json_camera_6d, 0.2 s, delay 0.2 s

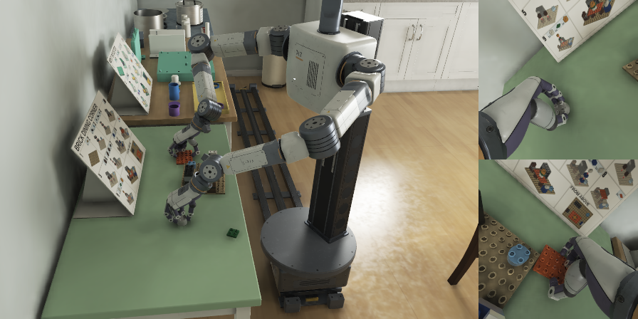R -218 -10 1713, -2 84 53, -99 5 -12, 35, tips 15 13 111, 15 82 112, 6 44 71, -10 40 63, -22 40 57. L -186 186 1374, -2 85 53, 99 -3 10, 24, tips 15 -25 125, 24 -63 126, 6 -65 125, -10 -43 56, -22 -42 51. Base. Camera 918, 3 -84 -53
{"right": {"position": [-0.218, -0.010, 1.713], "rotation": [0.127, 0.533, -0.836, -0.992, 0.050, -0.119], "gripper": 0.035, "thumb": [0.015, 0.013, 0.111], "index": [0.015, 0.082, 0.112], "middle": [0.006, 0.044, 0.071], "ring": [-0.010, 0.040, 0.063], "little": [-0.022, 0.040, 0.057]}, "left": {"position": [-0.186, 0.186, 1.374], "rotation": [-0.098, -0.532, 0.841, 0.995, -0.033, 0.095], "gripper": 0.024, "thumb": [0.015, -0.025, 0.125], "index": [0.024, -0.063, 0.126], "middle": [0.006, -0.065, 0.125], "ring": [-0.010, -0.043, 0.056], "little": [-0.022, -0.042, 0.051]}, "base": [0.000, 0.000, 0.000]}

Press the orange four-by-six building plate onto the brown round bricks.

{"right": {"position": [-0.218, -0.013, 1.711], "rotation": [0.128, 0.533, -0.836, -0.992, 0.048, -0.121], "gripper": 0.020, "thumb": [0.015, 0.022, 0.110], "index": [0.016, 0.071, 0.110], "middle": [0.006, 0.044, 0.069], "ring": [-0.010, 0.041, 0.061], "little": [-0.021, 0.040, 0.055]}, "left": {"position": [-0.186, 0.186, 1.374], "rotation": [-0.098, -0.532, 0.841, 0.995, -0.033, 0.095], "gripper": 0.010, "thumb": [0.018, -0.044, 0.119], "index": [0.022, -0.053, 0.123], "middle": [0.006, -0.056, 0.122], "ring": [-0.010, -0.043, 0.056], "little": [-0.022, -0.042, 0.051]}, "base": [0.000, 0.000, 0.000]}
